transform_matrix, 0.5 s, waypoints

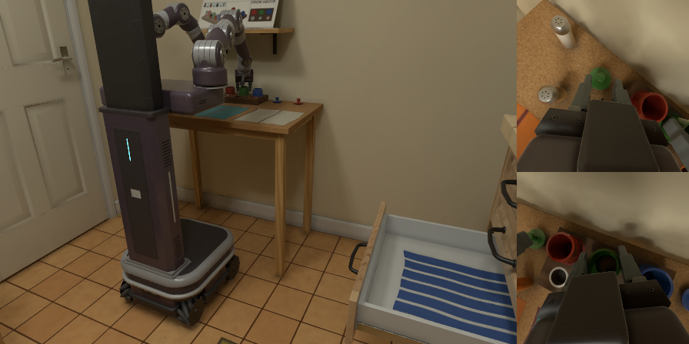R 683 10 844, 53 34 -78, 53 -85 -1, 56. L 644 188 847, 56 32 -76, 50 -87 1, 40. Base. Camera -1068 -939 1167, 83 41 -38, 44 -90 -2
right matrix: 0.661 0.527 0.534 0.683 0.405 -0.850 0.337 0.010 0.631 -0.007 -0.775 0.844; gripper: 0.056
left matrix: 0.661 0.497 0.563 0.644 0.384 -0.868 0.315 0.188 0.645 0.007 -0.764 0.847; gripper: 0.040
base: 0.000 0.000 0.000

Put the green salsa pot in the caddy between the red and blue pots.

right matrix: 0.661 0.528 0.534 0.683 0.406 -0.849 0.338 0.010 0.631 -0.007 -0.775 0.834; gripper: 0.050
